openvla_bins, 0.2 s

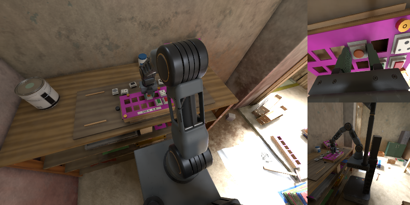R -31 -50 762, 0 58 82, 96 -23 16, 38. Base. Camera 677, 0 -57 -82

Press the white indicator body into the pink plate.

128 126 125 128 128 128 124 128 128 128
